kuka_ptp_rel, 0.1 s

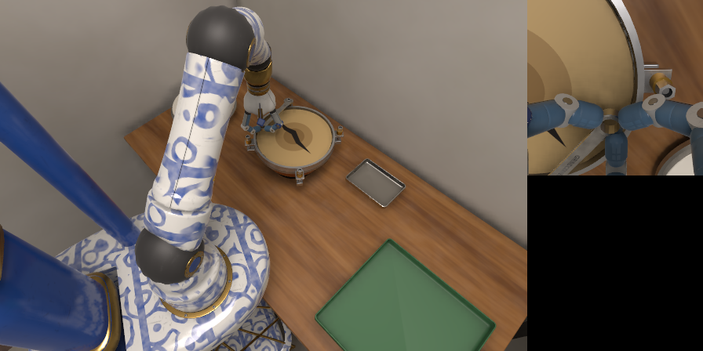R joints -38 40 19 98 -15 47 -68, 346 379 909, -4 -2 -100, -68 74 1, 15, tips 0 -19 132, 12 5 131, -12 8 131. Torso joints 567. Base. Camera 172 -254 1642, 14 54 -83, 93 -35 -7

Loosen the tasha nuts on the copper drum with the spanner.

PTP_REL {A1 2.05, A2 0.14, A3 0.93, A4 0.14, A5 -1.12, A6 0.19, A7 -4.98}
GRIP(0.1)
